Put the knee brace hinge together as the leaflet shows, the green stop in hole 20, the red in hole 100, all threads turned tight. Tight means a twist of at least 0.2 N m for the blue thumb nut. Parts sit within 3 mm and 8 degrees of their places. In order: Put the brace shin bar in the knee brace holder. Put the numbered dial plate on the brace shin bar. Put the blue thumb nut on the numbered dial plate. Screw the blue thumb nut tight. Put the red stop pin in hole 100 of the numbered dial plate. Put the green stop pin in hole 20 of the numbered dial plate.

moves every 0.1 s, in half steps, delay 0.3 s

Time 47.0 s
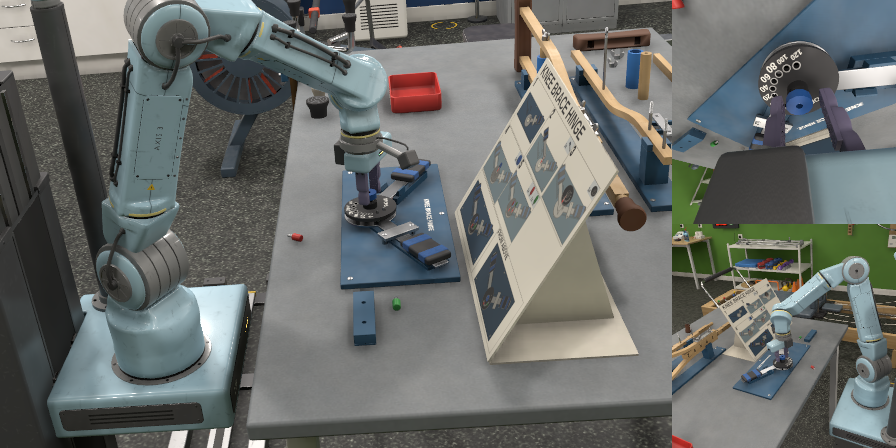C528 R501672591499600501544500590035e439581555

R493500507499592501500
R495500509499598501500
R496500510499600499490
R499500510499600499500
R502500510497600500500
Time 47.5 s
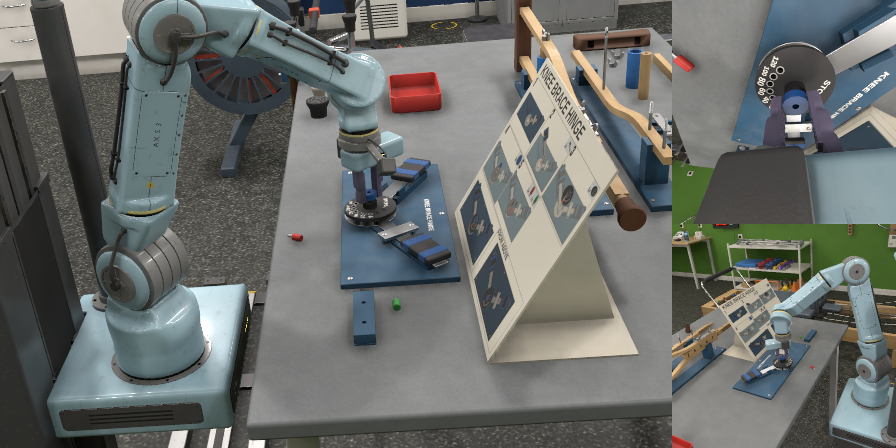C528 R501672592499600501585500553023e438580558

R502500510497600500500
R505500510499600499500
R506500508500600500500
R509500505499598499500
R509500505497600500500
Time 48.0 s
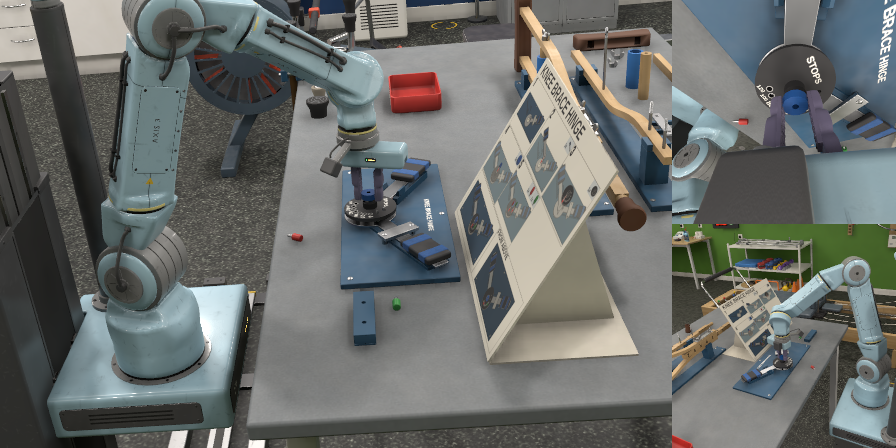C528 R500672595499600501592501461023e437580562

R511500502497600500500
R511500502497600500500
R511500499497600500500
R511500497497604500500
R511500494497604500500
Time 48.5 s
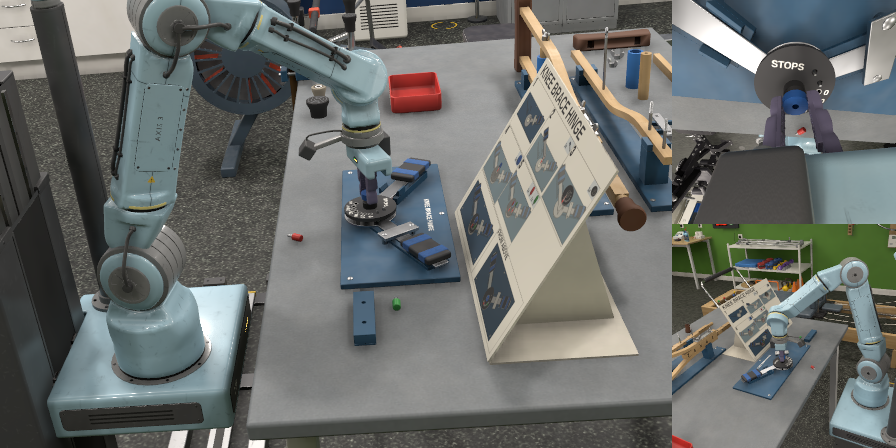C528 R502672597499600501522501402023e438580565

R510500492497604500500
R509500490497606500500
R507500490497604500500
R505500488499606501500
R504500487499604501500
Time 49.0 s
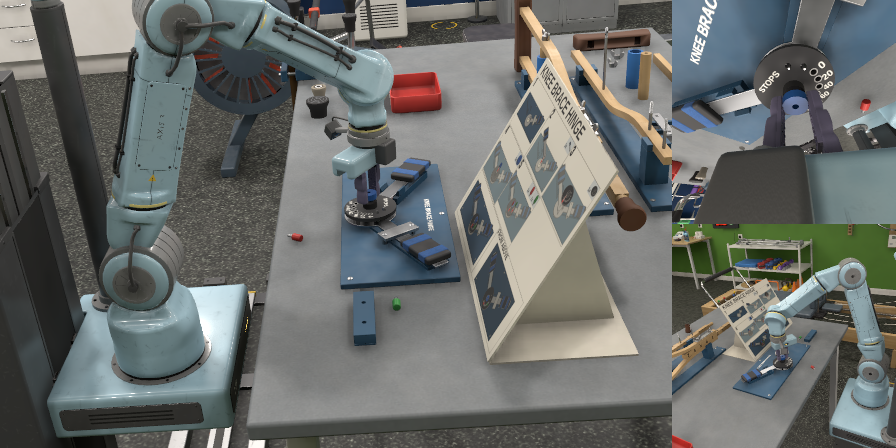C528 R505672596499600501431500428023e439580567

R501500487499604501500
R498500487499604501500
R495500487499604501500
R494500489499602501500
R492500490499596501500
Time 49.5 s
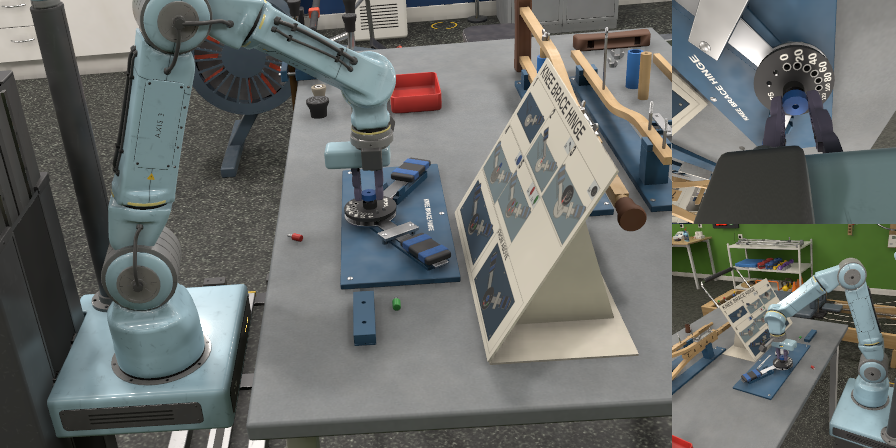C528 R506672594500600501402500518023e439580569

R493500493499580501500
R494500495499562501500
R496500496499534501500
hold
hold
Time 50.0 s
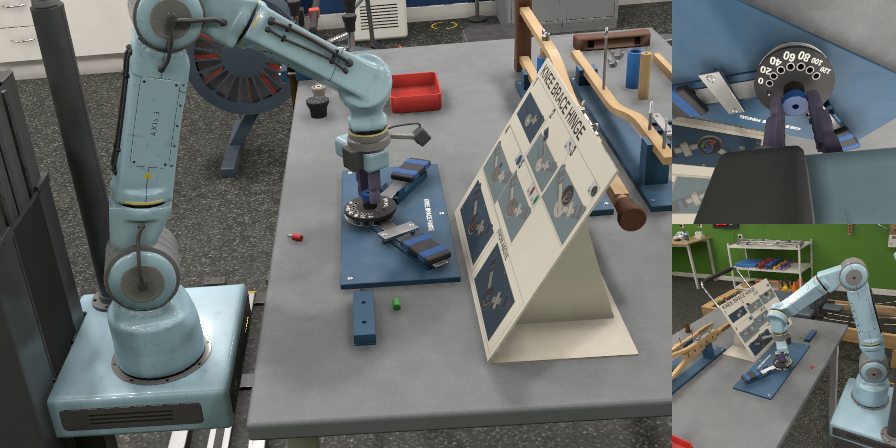C528 R505672591500600500454500589023e436580570

R501500496499498501512
R501500493499494501500
R505500494500472503500
R508500500500446503500
R510500504500422500500e512504489
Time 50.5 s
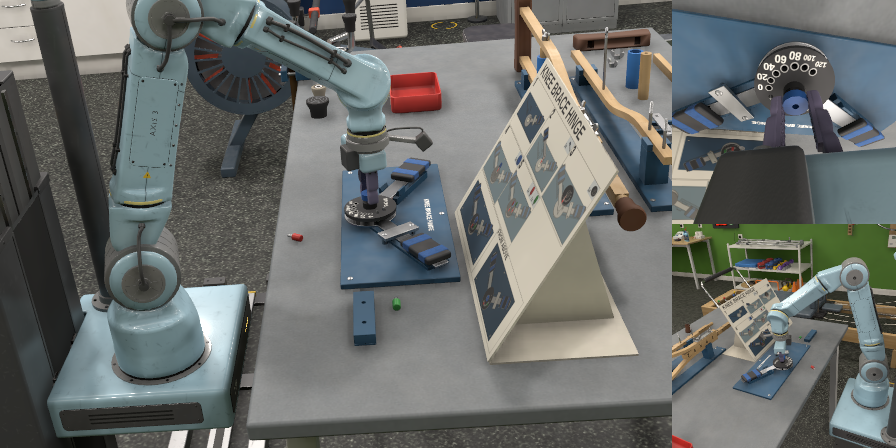C528 R504672591500600500468500595024e436580570

R509500508501406499500
R509500511500398500500
R508500515500396500500
R502500515501394501500
R499500516501396501500
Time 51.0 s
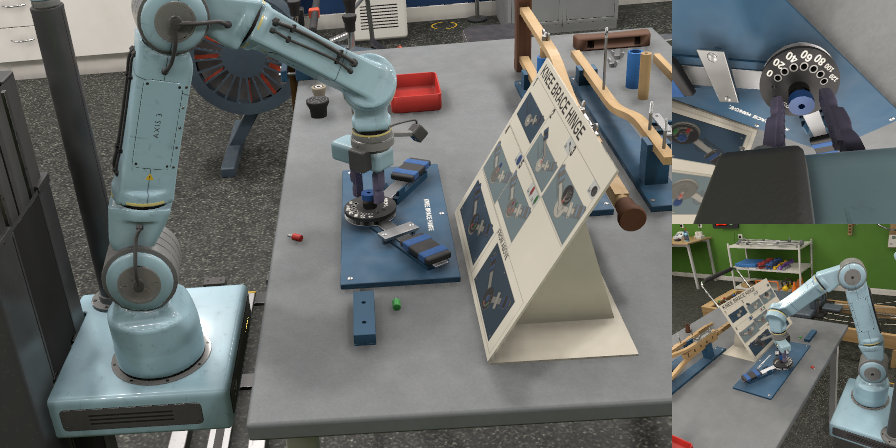C528 R506672591499600500422499562035e438580569

R498500514500394500500
R495500514500394500500
R492500512500394500500
R491500510500394500500
R486500509501396501500
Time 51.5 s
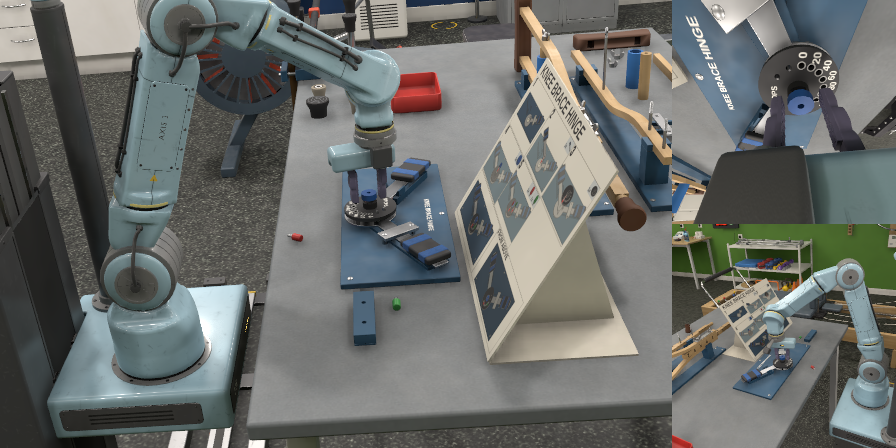C528 R507672595499600500405499468035e441581568

R486500506501400501500
R485500502500398500500e494498486
R484500499500398500500
R487500496501400501500
R488500495501402501500
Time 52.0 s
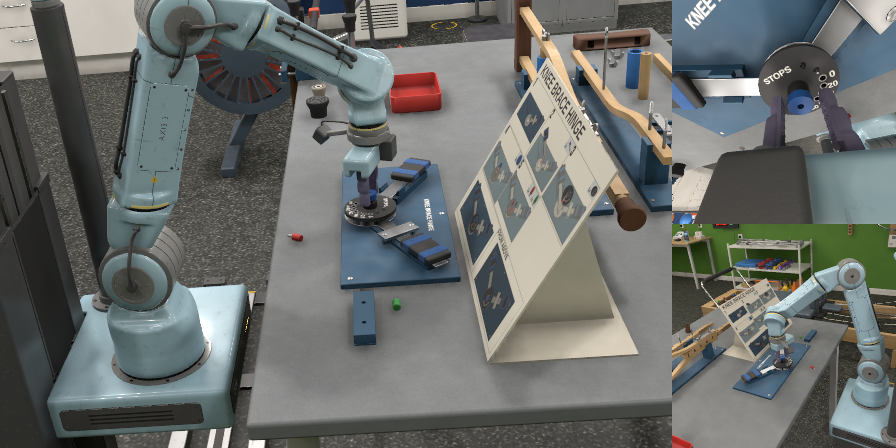C528 R504672598499600500475500403035e440581566

R488500492501402499500
R490500491501402499500
R491500489500404500500
R494500489500404500500
R496500486501404501500
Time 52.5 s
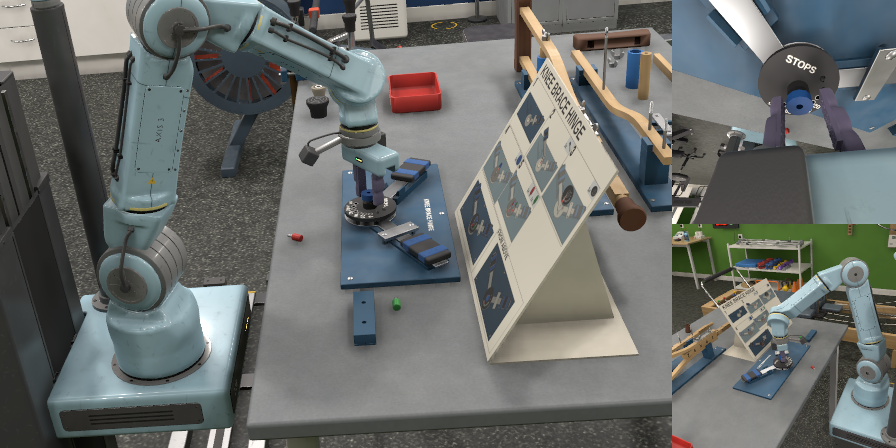C528 R500672597499600501572501430035e437580563

R499500486501408501500e502500483
R502500489500420500500
R504500493500440500500
R503500497500468500500
hold
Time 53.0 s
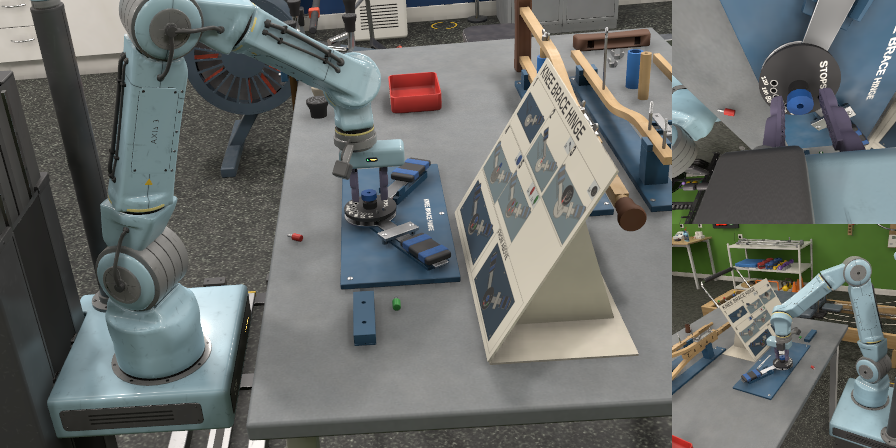C528 R499672594498600501600501505035e436580561

hold
R501500501500500500481
R504500501
R506500503500504500500
R503500503500528500500
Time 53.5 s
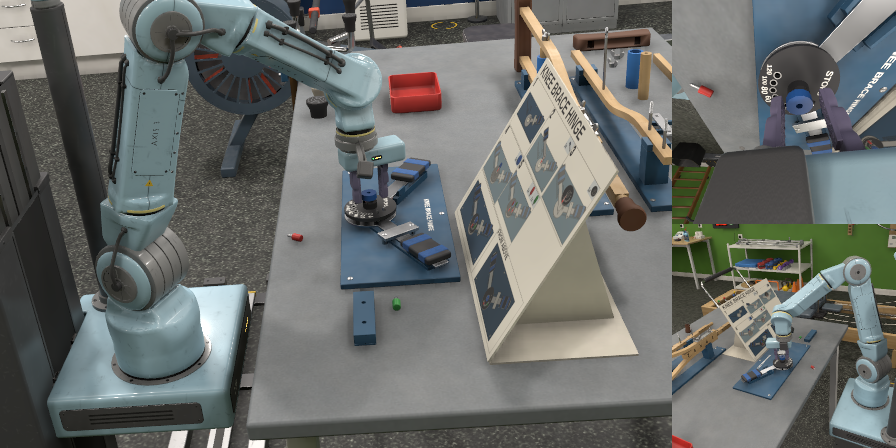C528 R499672592499600500595501532035e437580559

R499500504500554500500
R499500507500576500500
R500500508500590500500
R503500508500596500490
R506500508500598500500
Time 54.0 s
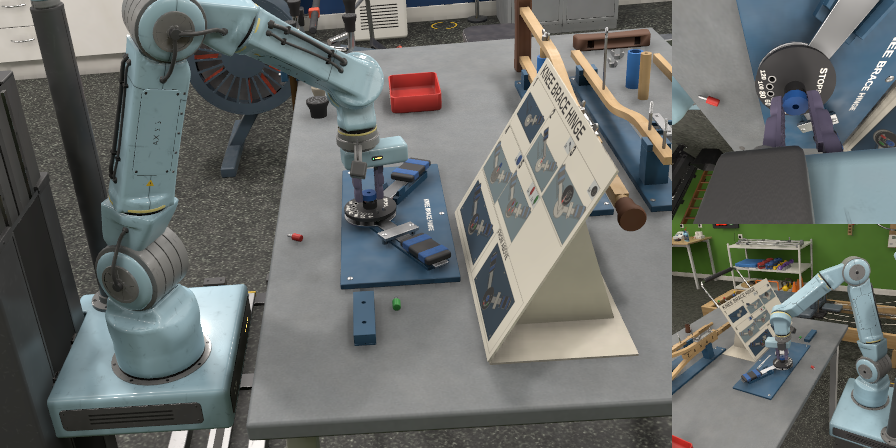C528 R500672593499600500599501512023e437580560

R507500507499598499500
R509500505499600499500
R510500504497600500500
R511500502497600500500
R511500499497602500500
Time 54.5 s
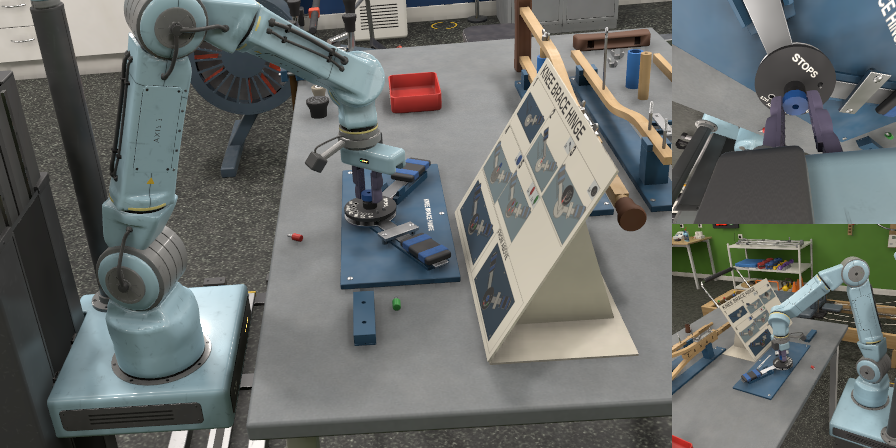C528 R501672596499600501571502430023e438580563

R511500499497600500500
R511500497497600500500
R511500494497604500500
R510500492497604500500
R508500491497606500500
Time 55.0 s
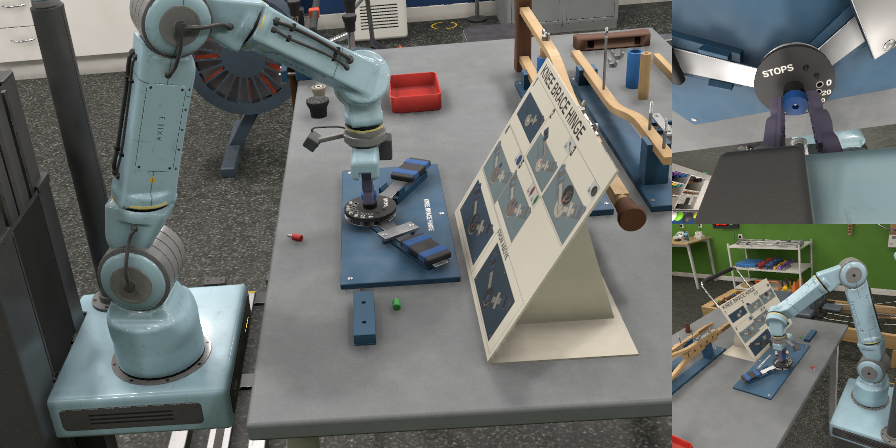C528 R504672597499600501474501403023e439580566

R507500490497606500500
R505500488499604501500
R502500489499604501500
R501500487499604501500
R498500487499604501500
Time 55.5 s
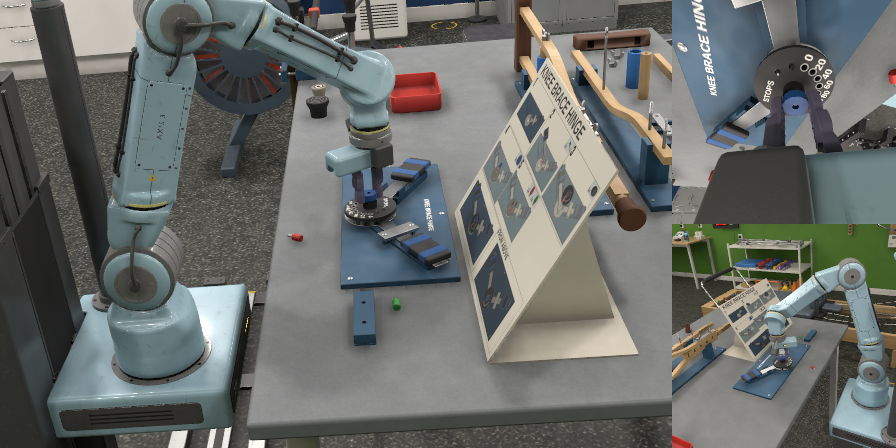C528 R506672595500600501408500461023e439580568

R497500489499602501500
R494500489499600501500
R492500490499596501500
R493500493499582501500
R494500495500560503500
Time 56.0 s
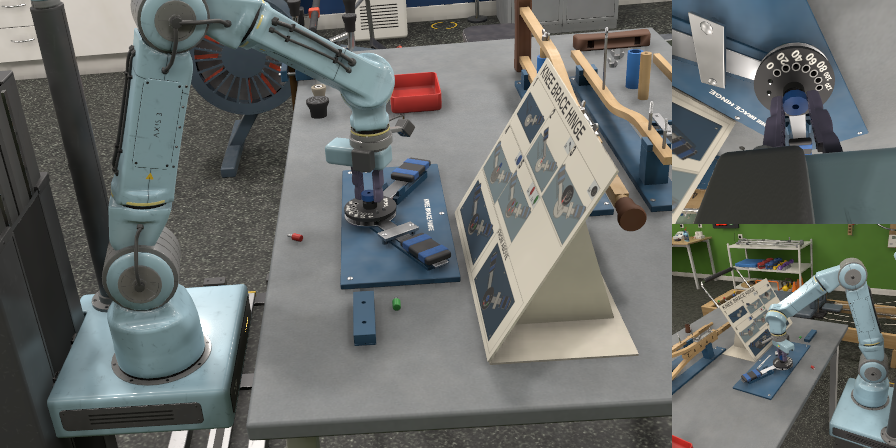C528 R505672592500600500422500563023e437580570

R497500497500532503500
hold
hold
R500500497499500501512
hold
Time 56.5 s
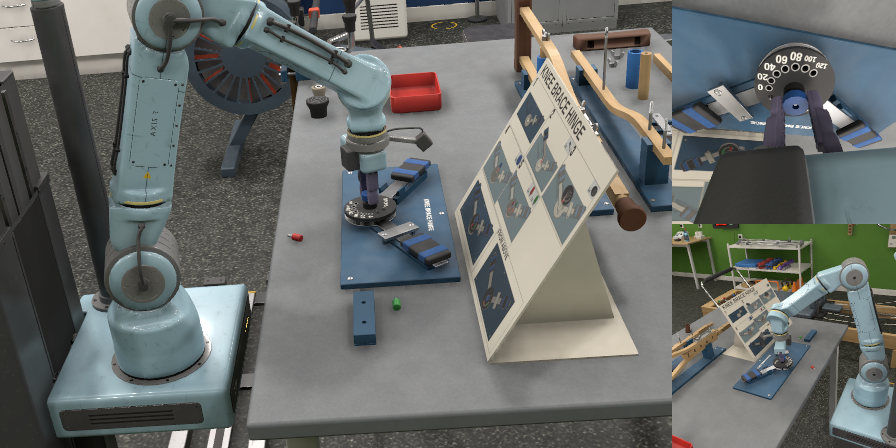C528 R504672591499600500467500594023e436580570

R501500496499494501500
R506500497500472500500
R510500498501446501500
R510500504501422501500
R510500509500406500500e514504491
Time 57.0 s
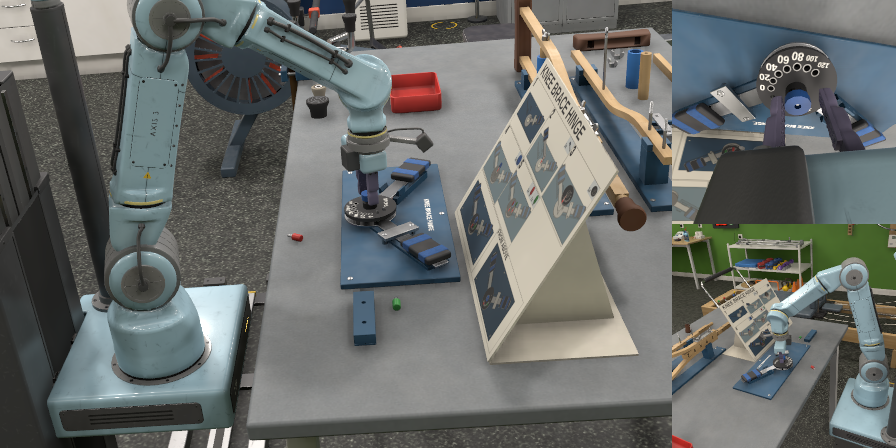C528 R504672591499600500467500594035e436580570

R508500512500398500500
R508500512501394501500
R502500515501394501500
R499500516501396499500
R497500516501394499500
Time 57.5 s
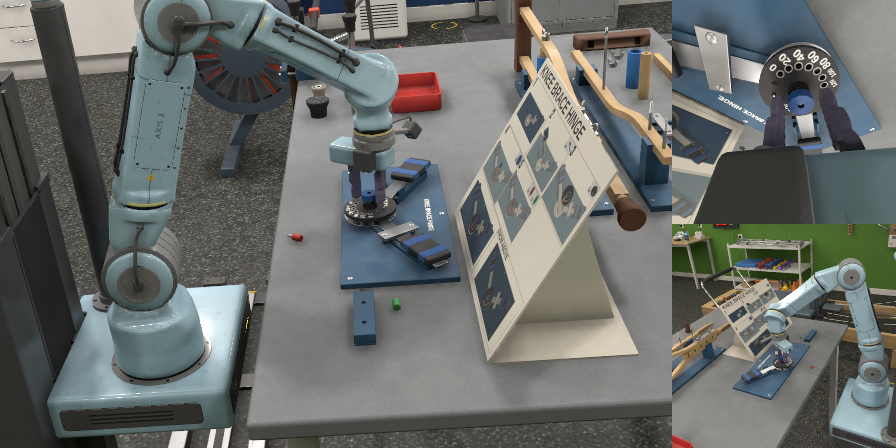C528 R507672592499600500412499547035e439581569

R495500514500394500500
R492500512501396501500
R489500509501396501500
R488500508500396500500
R486500506500398500500e498498487
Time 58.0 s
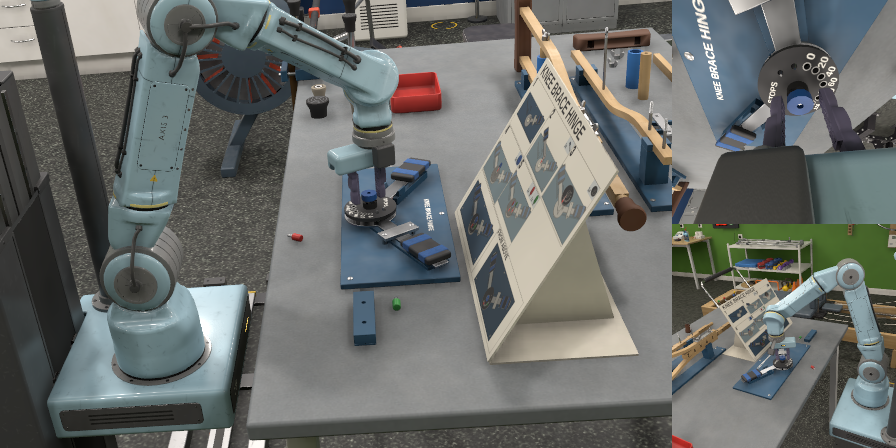C528 R507672596499600500414499449035e441581568

R486500504500398500500
R486500498500400500500
R486500498501398501500
R487500494501400501500
R488500492503402500500
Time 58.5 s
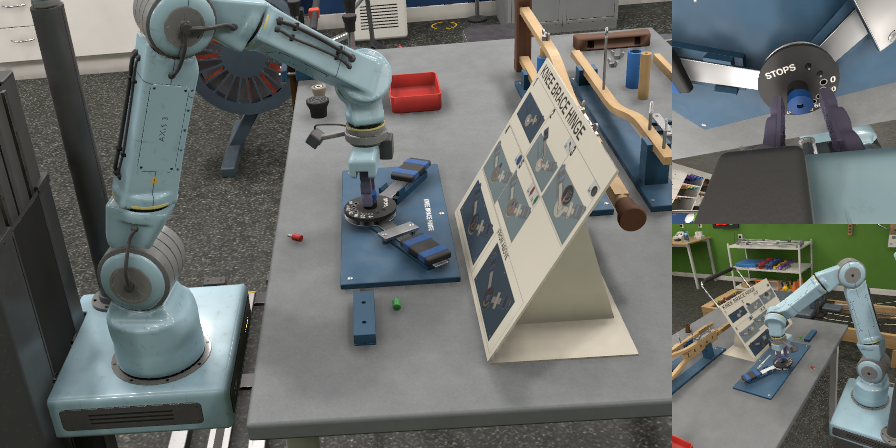C528 R503672598499600500494500400035e440580565

R488500492501404499500
R492500490500404500500
R495500487500404500500
R496500486501406501500e496500483
R498500487501408501500e501502482
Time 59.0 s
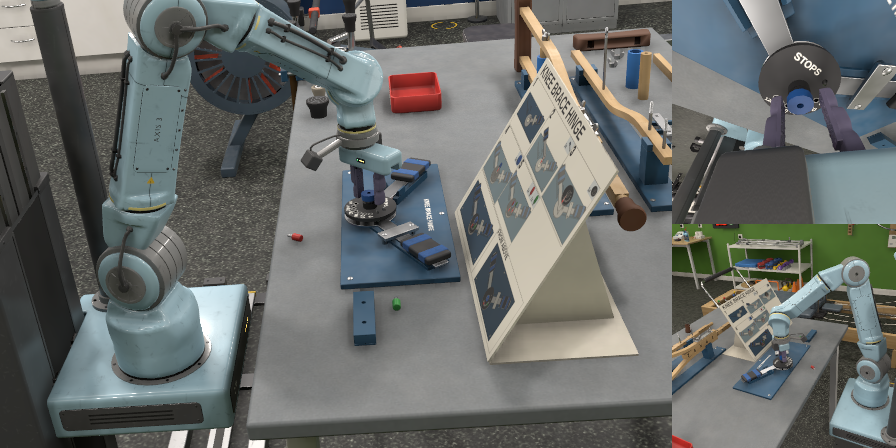C528 R500672596499600501578501437035e437580563

R504500487501420499500e502502486
R505500491501440499500
R504500496500468500500
R503500500500490500500
hold
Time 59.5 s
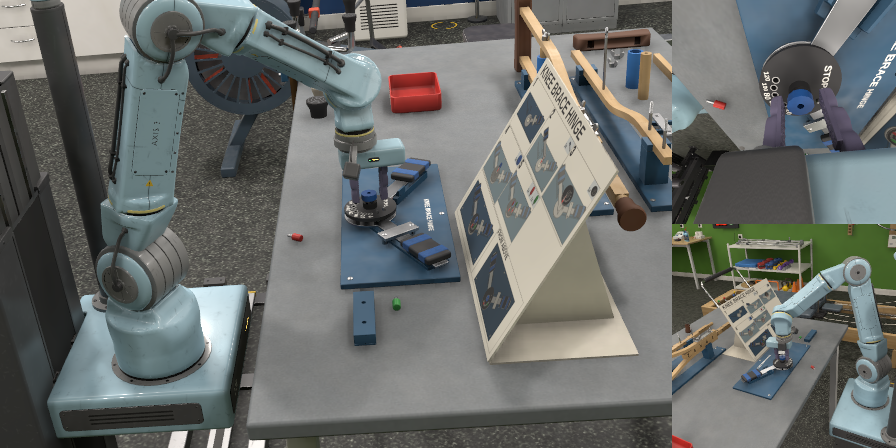C528 R499672593499600501598501518035e437580559

R500500500
R500500500500500500481
R501500501
R506500503500506500500
R503500503500530500500
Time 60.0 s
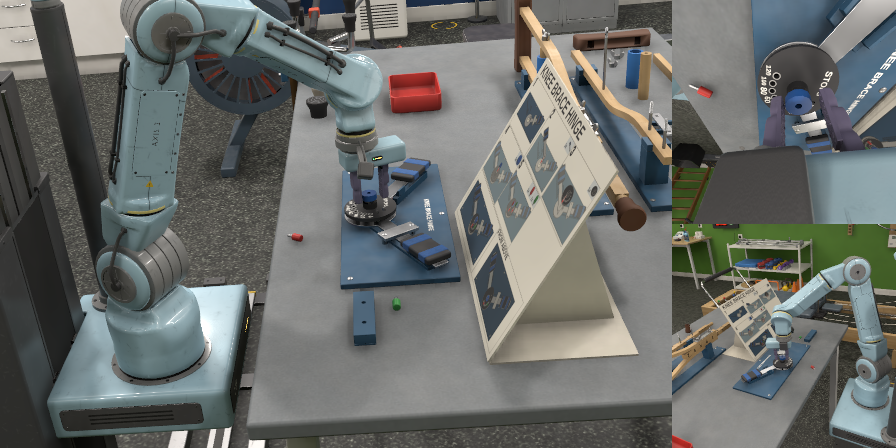C528 R500672593499600501595501532035e437580559

R500500506500558500500
R500500508500580500500
R500500508499592501500
R503500508499600501490
R506500508499600501500
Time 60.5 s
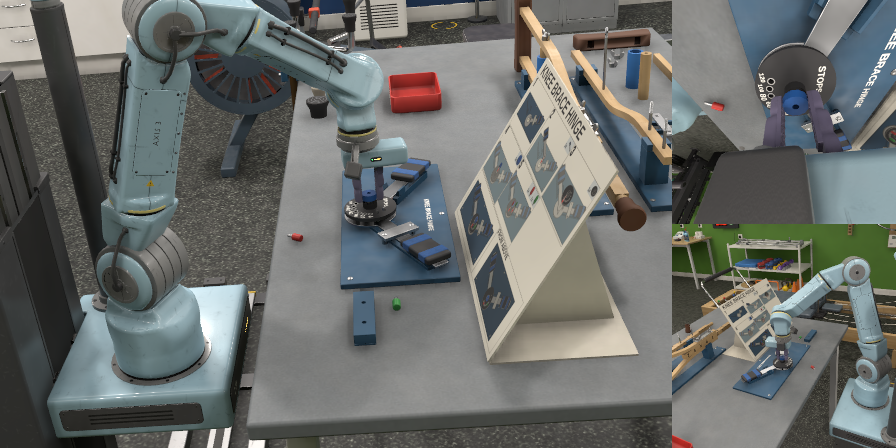C528 R500672594499600501600501503023e438580560

R507500507499600501500
R507500507499600501500
R509500505499598501500
R509500502499598501500
R510500501499600501500
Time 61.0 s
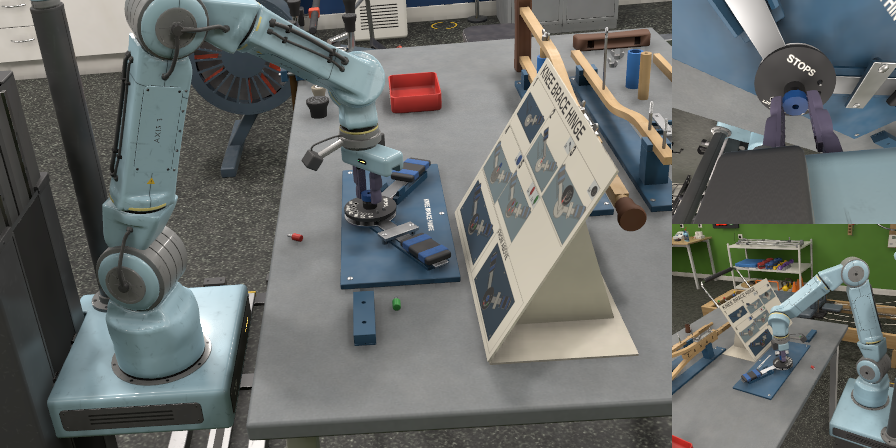C528 R501672596499600501561502421023e438580563

R510500498499602501500
R511500497499602501500
R511500494497604503500
R510500492497604503500
R508500491499606501500
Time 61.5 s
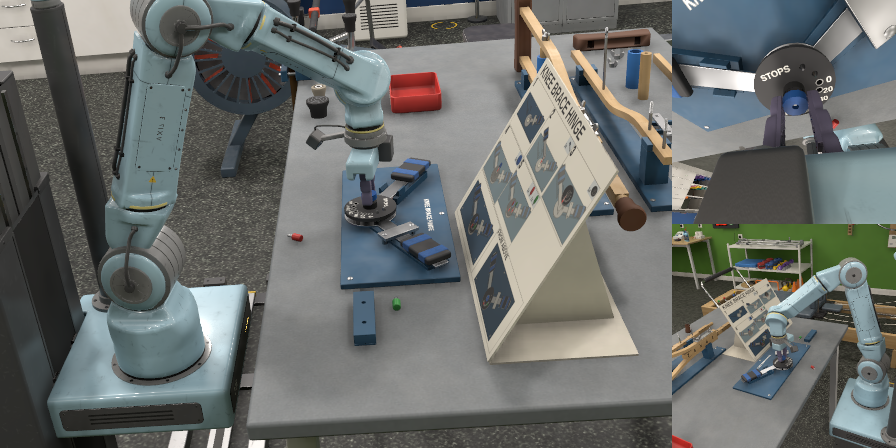C528 R504672597499600501470501405023e439580566

R507500490497602500500
R502500489497602500500
R502500489499604501500
R499500489499596501500
R498500490499586501500
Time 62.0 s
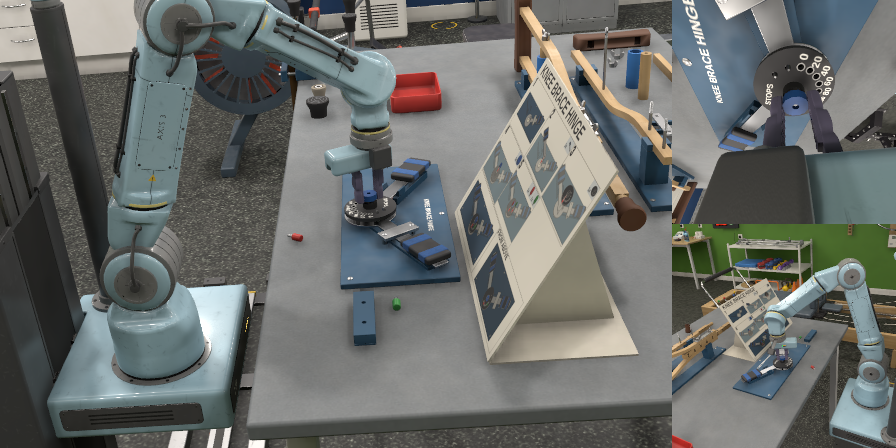C528 R506672595499600501404500472023e440581568

R497500492499572501500
R498500493499558501500
R497500494499544501500
R498500496499530501500
R499500499500518500500
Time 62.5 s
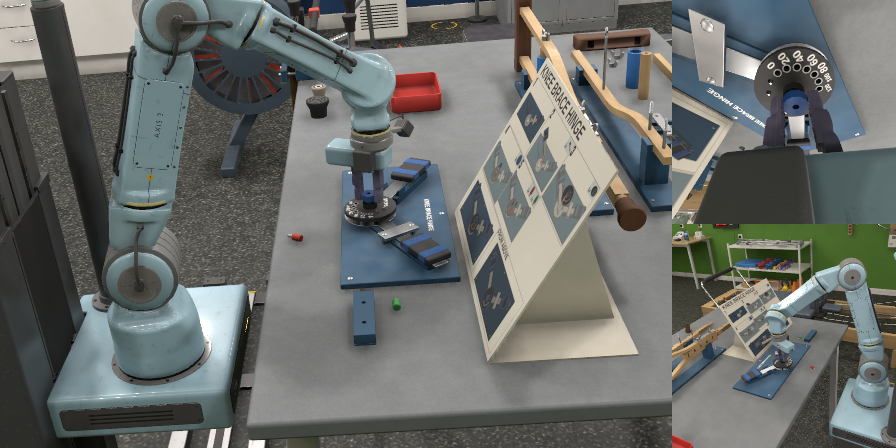C528 R506672593499600501413499549023e438580569

hold
hold
R500500500500502500512
hold
hold
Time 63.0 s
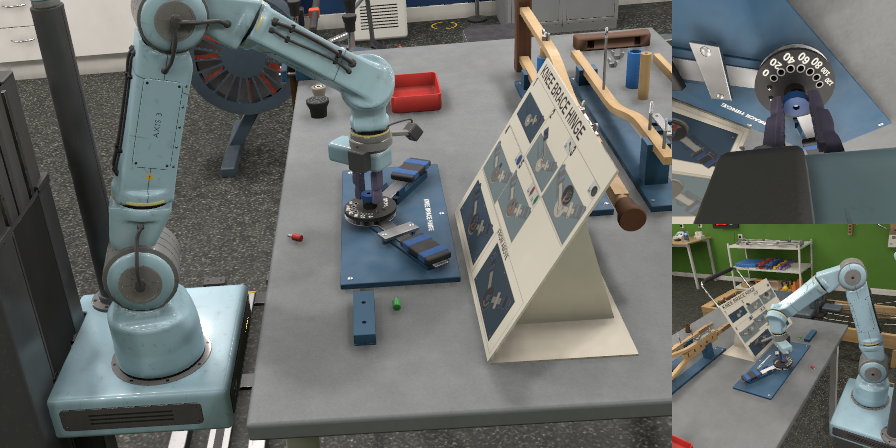C528 R505672592499600500423499564024e438580569

hold
R499496501
R499472499501496499500
R497446497504490498500
R484448497511470494500
R474468496521450489500
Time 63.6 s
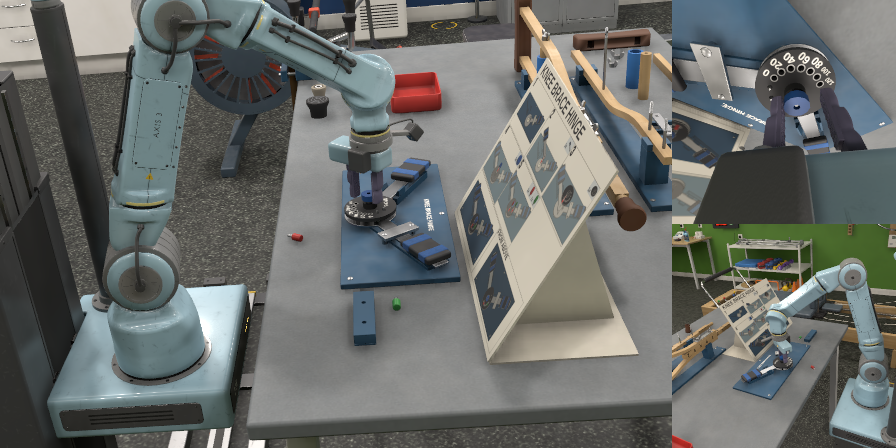C528 R505672592499600500424499565036e438580569

R466482496525442487500
R466492496526442492500
R464498497527442494500
R466500496527442497500
R464498497525444499500
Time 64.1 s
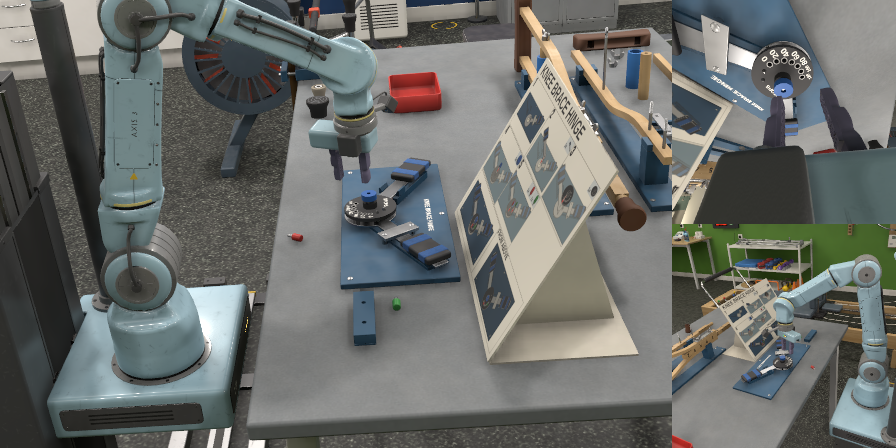C528 R500662591504599515407499536036e425577567

R463498496527444503500
R459498495527440506500
R457498494529436510500
R453498490528432514500
R451500488526430519500
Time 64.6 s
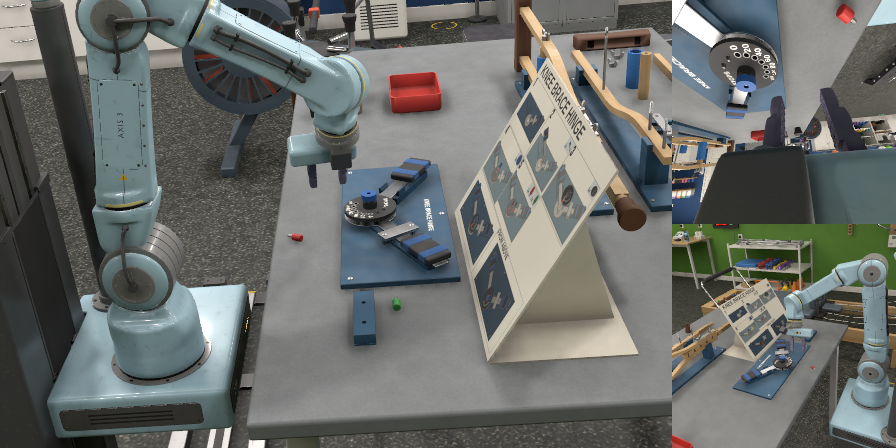C528 R490661590492592539402499482036e421577565

R453512490522434520500
R461528489518444519500e562514489
R476544491511464515500
R488554495505482507500
R496546499
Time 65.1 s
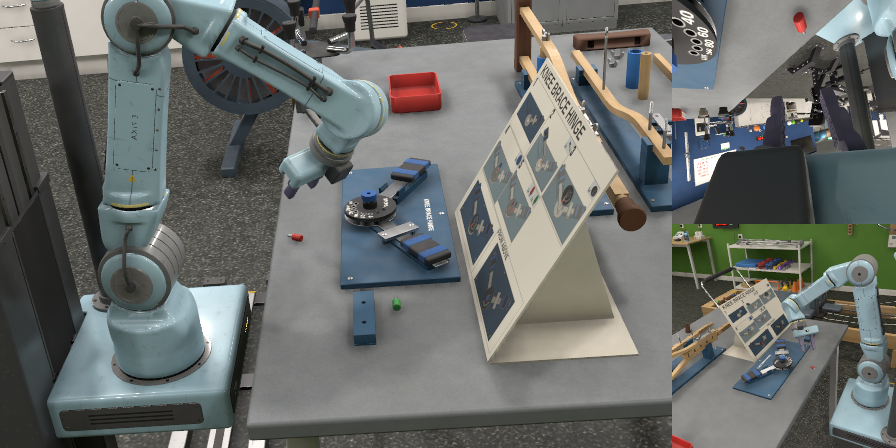C528 R477661588453576544431500428036e431578563

R499530499500498500500
R501516499
R500508500
R500504500
hold
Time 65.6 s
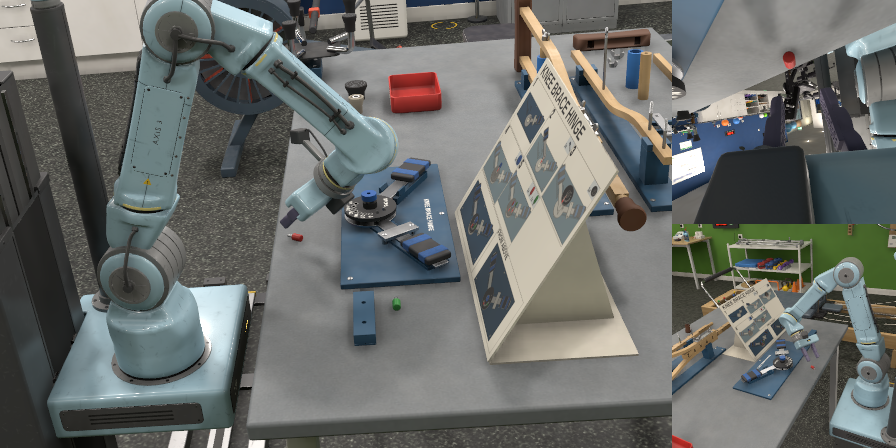C528 R474673586441570539445500417036e443582561

hold
hold
R500520497499500501490
R497538494
R498538496
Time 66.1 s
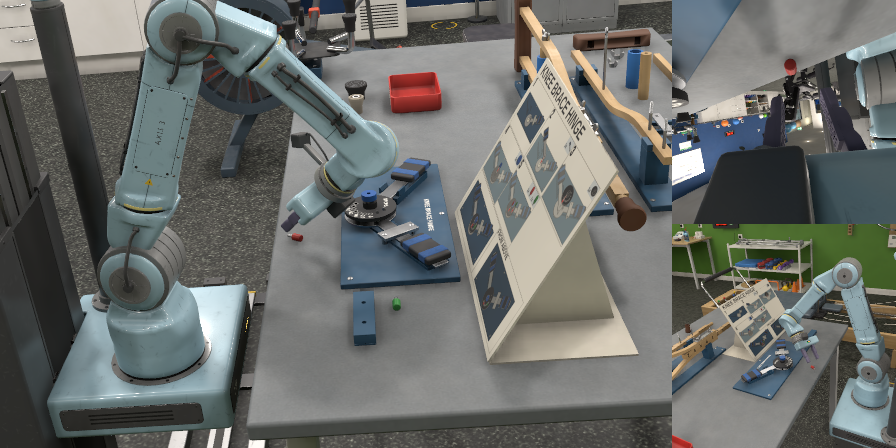C528 R474674586441571539445500417036e444582561

R497528497
R499516499
hold
hold
hold
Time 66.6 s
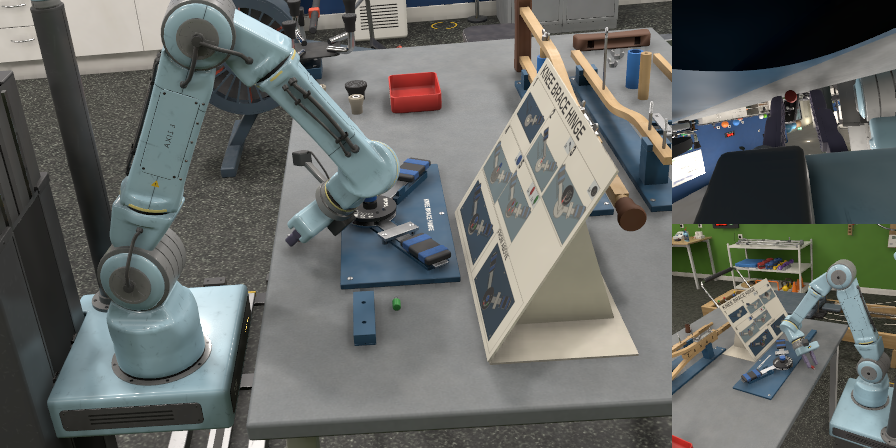C528 R473682585440570539445499417026e449584560

hold
R500500500500500500481
hold
hold
hold
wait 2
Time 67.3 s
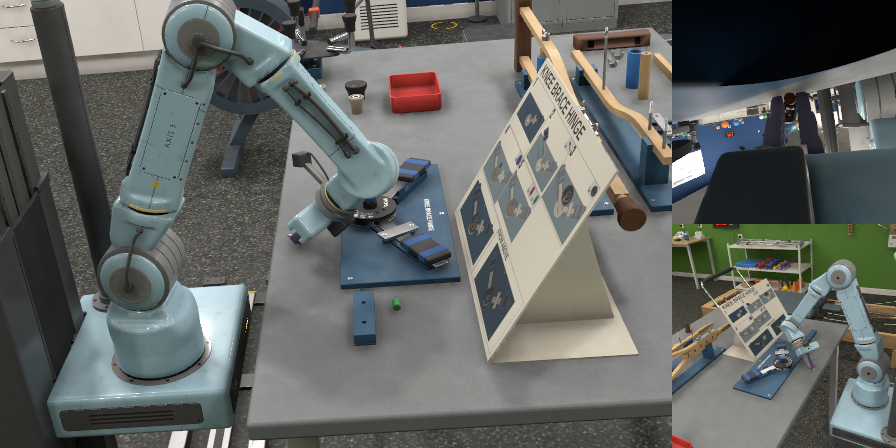C528 R473682586440570539445499417011e450584560

R500484500
R500456500499500499500
R507434504491504486500
R519428512479508467500
R531446517466510451500
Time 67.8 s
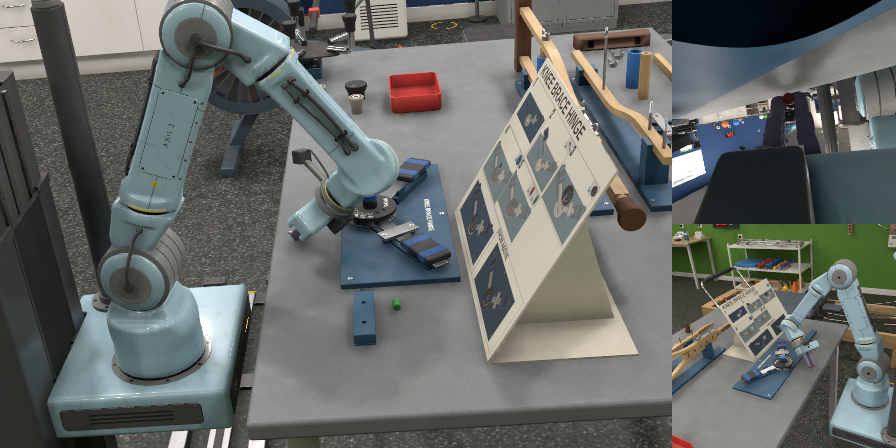C528 R473680586440571539445499417011e449584560

R539478519459512441500
R542500519456514441500
R538504515456514447500
R535502515459514450500
R533500514461512454500
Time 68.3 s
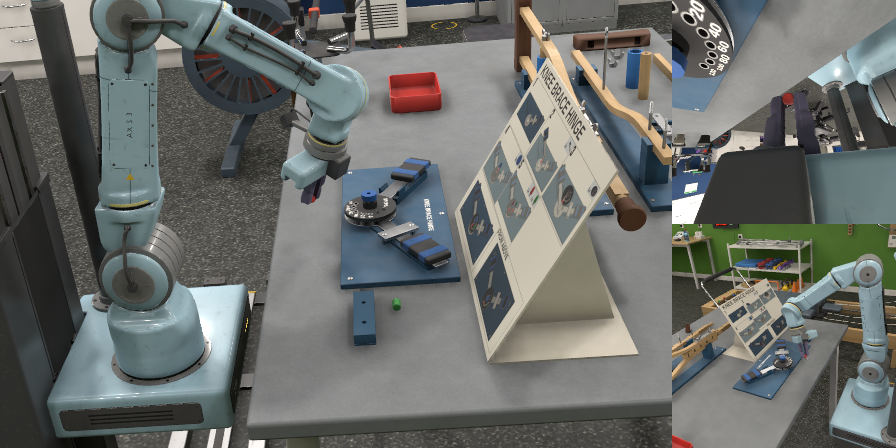C528 R481667589476595518438499422011e425577566

R530500511460510458500
R530498511461510459500
R529496513461512459500
R529496513461512459500
R526496513464510465500
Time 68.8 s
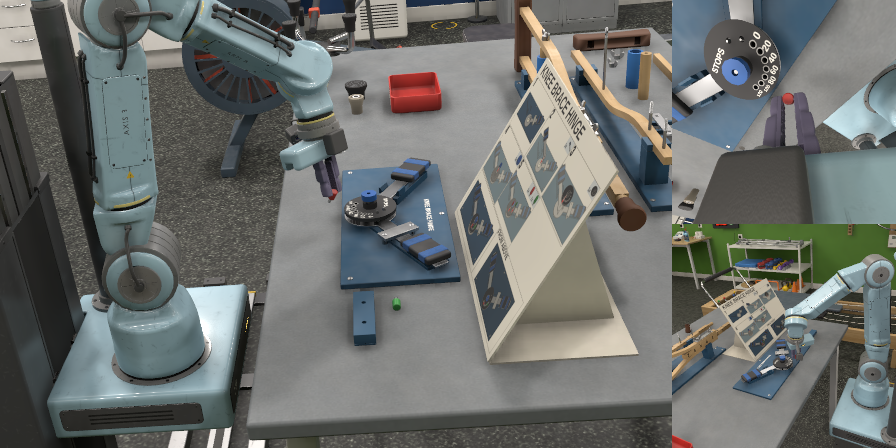C528 R490667593519596479429499430011e417577568

R522500509472508472500
R514508505481506480500
R507512504488502489500
R504510501
R501508499
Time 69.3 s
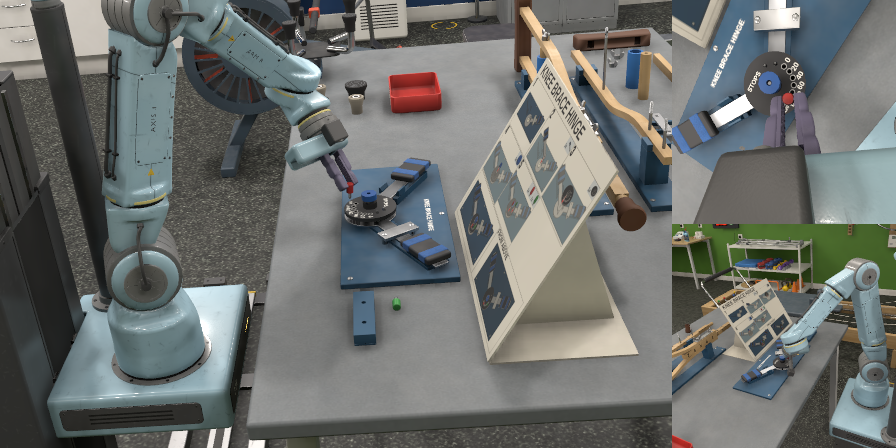C528 R496667596543575449423500436011e429578574

R499504499500502500500
R499502499
R500502500
hold
hold
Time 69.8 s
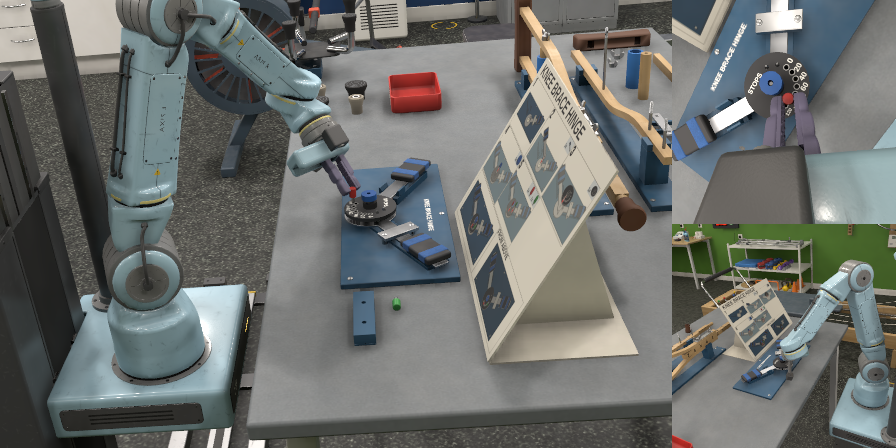C528 R497669596544571446422500437011e433580576

hold
R500502500
R501504501
R501508501
R500510500
R500510500
R500510500
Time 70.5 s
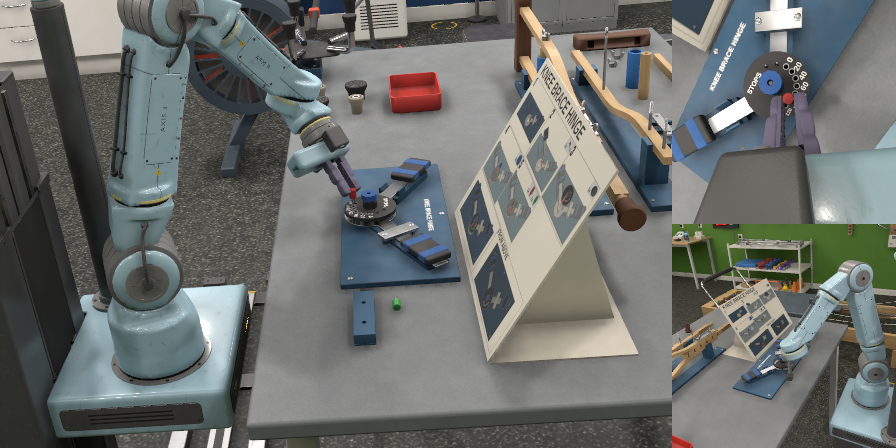C528 R497670597544571446422500437011e434580576

R500512500
R500512500
R500510500
hold
hold
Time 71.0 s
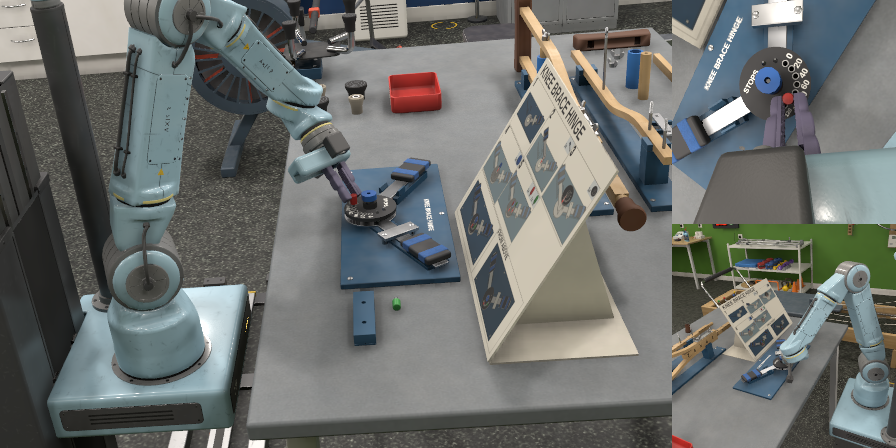C528 R497673597544571446422500437011e437581578

R500502500500500500510
R500502500500500500508
hold
hold
R500498500
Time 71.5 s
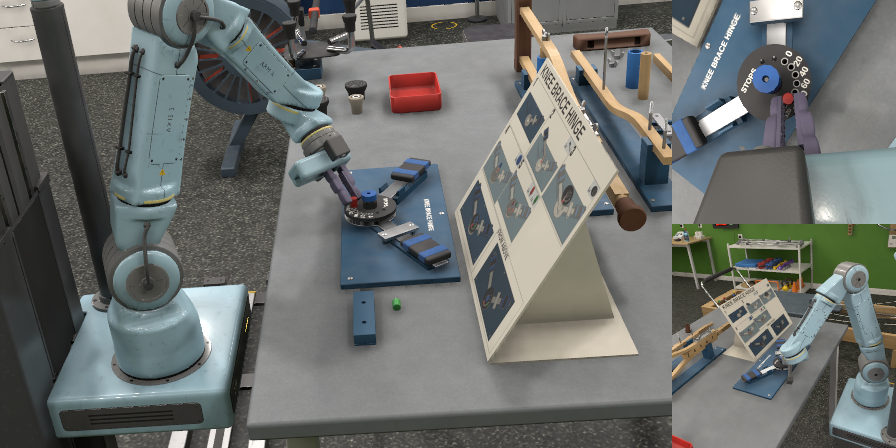C528 R497674597544571446422501437011e437581578

R501476499
R504448496503502503500
R508444467518510513500
R512454433535520527500
R513472414546524533500
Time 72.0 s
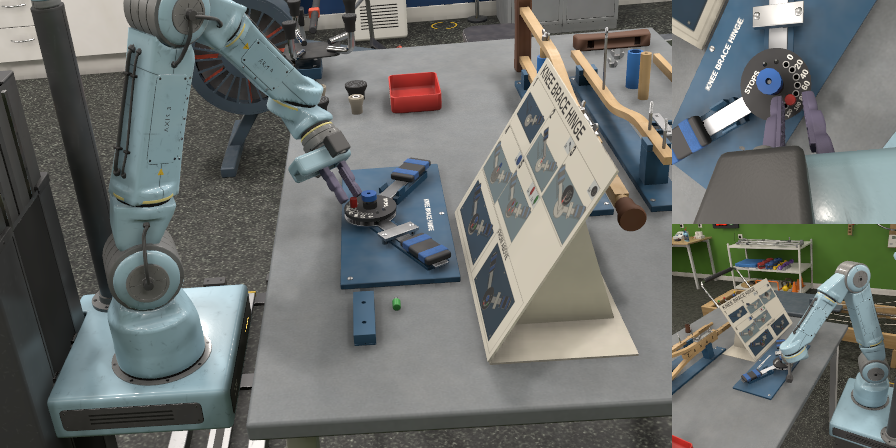C528 R497668596543572446422500438019e433579576

R514490410551526533500
R517502407557526533500
R520504407561528528500
R522502404565530527500
R523500400568530524500
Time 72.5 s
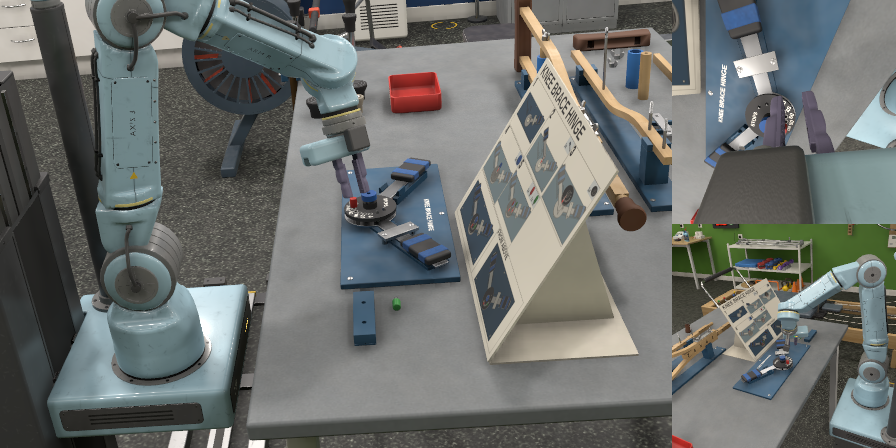C528 R501662576514595472411500455019e423577568

R526498397572530522500
R529496397574530516500
R530496398571528511500e576540399
R525508410564526507500
R523526424554522503500
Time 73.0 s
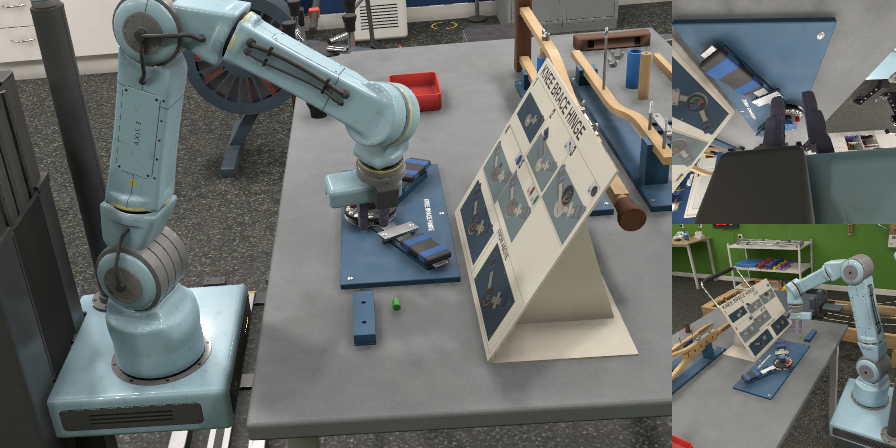C528 R507662548493593535401499483019e436580556

R516544455534512501500
R508554480517506502500
R501544496
R500530500
R500518500500500500500
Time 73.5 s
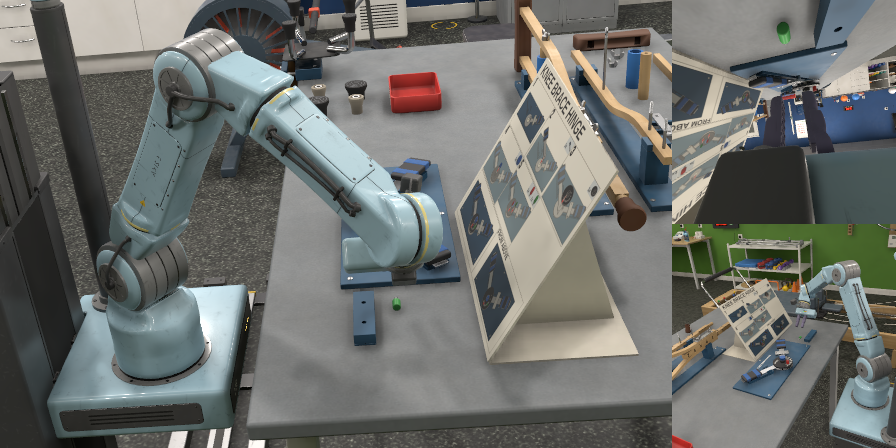C528 R512668528501566575400499502019e452591531

R500508500
R500502500
hold
hold
hold
